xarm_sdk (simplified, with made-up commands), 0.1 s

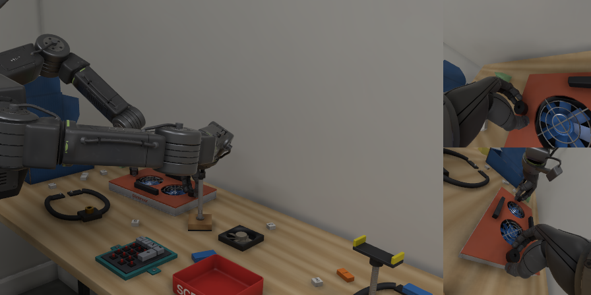R 594 -25 45, 0 0 -100, 11 99 0, 30, tips 13 18 104, 20 60 105, 5 61 106, -8 34 55, -18 32 49. L 541 206 44, 1 -1 -100, -44 -90 0, 31, tips 12 -17 105, 20 -61 106, 5 -61 105, -9 -34 55, -18 -33 49. Base. Camera -202 -1167 629, 59 75 -31, 79 -61 3
right.set_servo_cartesian([594.2, -25.2, 44.7, 179.8, -0.2, 173.9])
right.set_gripper_position(316)
right.move_thumb(13.0, 18.1, 104.5)
right.move_index(19.7, 60.3, 105.1)
right.move_middle(5.3, 61.0, 105.6)
right.move_ring(-8.1, 33.7, 55.3)
right.move_little(-18.2, 32.4, 49.5)
left.set_servo_cartesian([540.8, 205.5, 44.5, 179.9, -0.5, -26.2])
left.set_gripper_position(328)
left.move_thumb(12.5, -17.4, 104.7)
left.move_index(20.3, -61.1, 105.6)
left.move_middle(5.3, -61.0, 105.1)
left.move_ring(-8.6, -34.3, 54.8)
left.move_little(-18.3, -33.0, 49.2)
base.move(0.0, 0.0, 0.0)

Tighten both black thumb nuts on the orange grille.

right.set_servo_cartesian([594.5, -25.4, 44.7, 179.9, -0.1, 173.8])
right.set_gripper_position(300)
right.move_thumb(12.9, 20.2, 104.5)
right.move_index(19.7, 58.9, 105.1)
right.move_middle(5.3, 58.6, 105.5)
right.move_ring(-8.1, 33.7, 55.4)
right.move_little(-18.0, 32.5, 49.6)
left.set_servo_cartesian([540.7, 205.4, 44.4, 179.9, -0.2, -26.2])
left.set_gripper_position(308)
left.move_thumb(12.4, -19.9, 104.7)
left.move_index(20.3, -58.7, 105.6)
left.move_middle(5.3, -58.9, 105.1)
left.move_ring(-8.7, -34.4, 54.3)
left.move_little(-17.9, -33.1, 48.9)
base.move(0.0, 0.1, 0.0)
